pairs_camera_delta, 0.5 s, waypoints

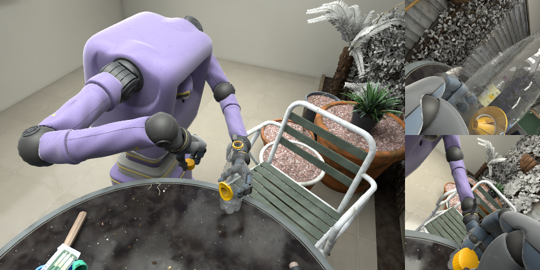R -33 73 780, -2 77 63, 69 -45 57, 21, tips 15 19 105, 26 55 106, 7 55 106. L 89 158 894, -70 50 -52, -71 -44 54, 58, tips 17 -5 106, 26 -79 107, 7 -79 107. Camera 1515, 2 -78 -63

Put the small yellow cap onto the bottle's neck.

R: position x=+51 y=-80 z=-43 rotation rx=+0.3 ry=-12.6 rz=-10.1 grip=-15 thumb thumb_x=+8 thumb_y=+33 thumb_z=-13 index index_x=+0 index_y=-22 index_z=-11 middle middle_x=+0 middle_y=-13 middle_z=-5 | L: position x=+0 y=+0 z=+0 grip=-15 thumb thumb_x=+2 thumb_y=-25 thumb_z=-2 index index_x=+0 index_y=+20 index_z=-2 middle middle_x=+0 middle_y=+10 middle_z=+0
